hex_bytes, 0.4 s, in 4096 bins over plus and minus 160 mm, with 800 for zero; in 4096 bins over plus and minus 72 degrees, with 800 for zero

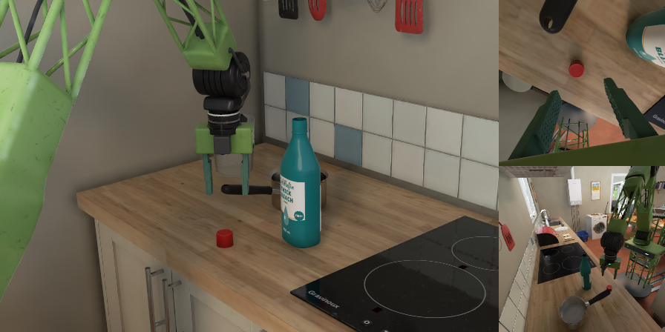R -63 509 1325, 0 100 -1, 99 0 -11, 62. Camera 626, -1 33 95, 100 4 0

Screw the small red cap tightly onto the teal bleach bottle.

8847B8A927F880076C675
